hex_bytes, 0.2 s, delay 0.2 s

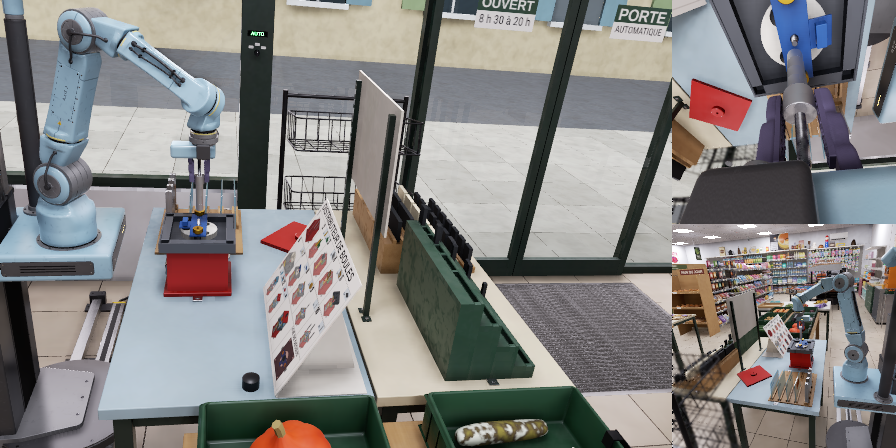R -280 531 1371, 1 100 0, -99 1 -17, 24. Base. Camera 1625, 4 42 91, 100 -9 0

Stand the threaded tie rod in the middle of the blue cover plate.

80980081A800800800FFF800800800
